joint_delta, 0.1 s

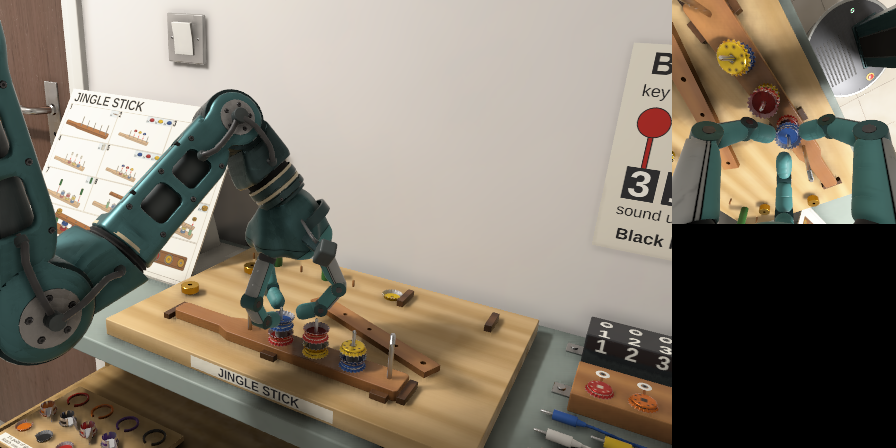R joints 9 3 125 -31 -99 -140, 391 -103 71, 0 0 -100, -49 87 0, 32, tips 0 -19 136, 23 13 136, -23 13 137. Torso joints 696. Base. Camera -133 -460 414, 82 46 -33, 50 -86 5

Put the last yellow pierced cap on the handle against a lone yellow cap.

R500500500500500500509t500491501i502501501m497501500 B500500500
